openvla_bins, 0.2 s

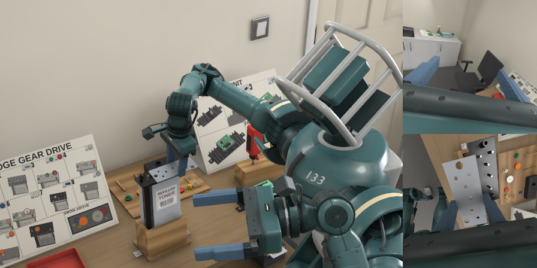R -70 87 1543, -8 77 63, -54 -57 62, 49. L 0 146 892, -99 11 4, -3 -57 82, 110. Base. Camera 1184, 0 -86 -52

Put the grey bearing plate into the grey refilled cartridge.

129 129 129 128 128 128 81 128 128 128 128 128 128 255 128 128 128
